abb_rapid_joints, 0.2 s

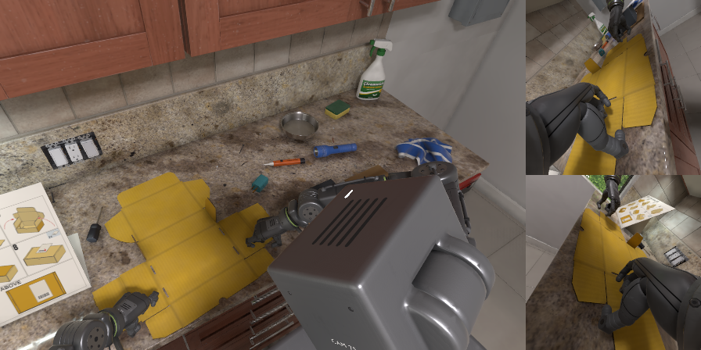R joints 65 62 -98 110 85 -22 -23, 448 -158 21, 7 13 -99, 45 88 15, 30, tips 13 10 91, 13 68 92, 5 37 63, -8 34 55, -18 33 50. L joints 36 64 -63 110 83 -34 -30, 443 186 23, 8 -13 -99, -48 86 -15, 30, tips 13 -10 91, 13 -68 91, 5 -37 63, -8 -34 56, -18 -33 50. Torso joints 837. Base. Camera 43 165 868, 55 -42 -73, -57 -82 4
T_ROB_R: MoveAbsJ [65.1,61.8,-97.8,109.6,84.9,-22.5,-23.4], vmax, fine, tool0;
T_ROB_R: g_MoveTo 30.2;
T_ROB_R: Set_thumb [13.1,9.7,90.8];
T_ROB_R: Set_index [12.9,68.3,91.6];
T_ROB_R: Set_middle [5.5,36.6,62.5];
T_ROB_R: Set_ring [-8.3,33.7,55.4];
T_ROB_R: Set_little [-18.1,32.7,50.3];
T_ROB_L: MoveAbsJ [36.3,64.1,-63.0,110.4,83.1,-34.0,-30.1], vmax, fine, tool0;
T_ROB_L: g_MoveTo 29.9;
T_ROB_L: Set_thumb [13.1,-10.1,90.7];
T_ROB_L: Set_index [13.1,-68.4,91.4];
T_ROB_L: Set_middle [4.9,-36.7,62.6];
T_ROB_L: Set_ring [-8.4,-33.7,55.6];
T_ROB_L: Set_little [-17.9,-33.0,50.3];
Set_torso [836.8];
Set_base [0.0,0.0,0.0];

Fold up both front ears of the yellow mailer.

T_ROB_R: MoveAbsJ [64.0,62.1,-98.4,110.1,83.5,-21.5,-22.8], vmax, fine, tool0;
T_ROB_R: g_MoveTo 29.7;
T_ROB_R: Set_thumb [12.8,9.5,90.0];
T_ROB_R: Set_index [12.5,68.7,91.5];
T_ROB_R: Set_middle [5.7,36.6,62.7];
T_ROB_R: Set_ring [-8.3,33.8,55.3];
T_ROB_R: Set_little [-17.7,33.4,50.4];
T_ROB_L: MoveAbsJ [35.1,64.4,-63.5,110.8,82.5,-32.8,-30.2], vmax, fine, tool0;
T_ROB_L: g_MoveTo 30.2;
T_ROB_L: Set_thumb [13.2,-10.1,90.6];
T_ROB_L: Set_middle [4.9,-36.0,62.4];
T_ROB_L: Set_ring [-8.4,-33.7,55.7];
T_ROB_L: Set_little [-17.7,-33.0,50.3];
